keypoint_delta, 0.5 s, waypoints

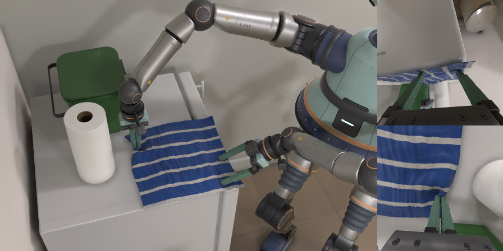R -154 1095 918, -1 100 0, -96 0 -28, 2. L 117 1097 826, -79 61 -2, 2 0 -100, 80. Camera 1113, 1 74 67, 100 -1 0

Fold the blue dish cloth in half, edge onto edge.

R511481505499500498508500501 L499502499500500500500500500
